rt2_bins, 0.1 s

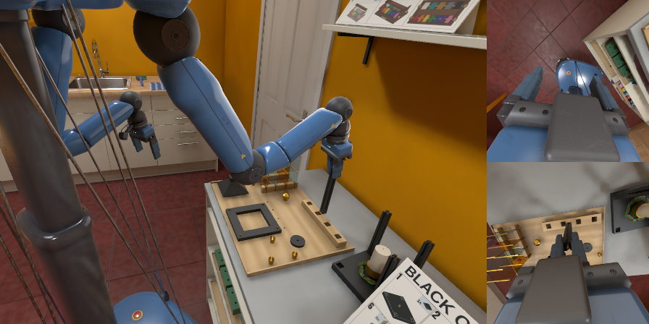R 552 -440 230, 17 -10 -98, -54 -84 -1, 18. L 303 238 157, 20 2 -98, 10 -99 0, 94. Base. Camera -258 -640 671, 72 51 -48, 60 -79 6

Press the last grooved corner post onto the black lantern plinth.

0 115 115 128 128 129 130 255 128 128 128 128 128 128 0 128 128 128
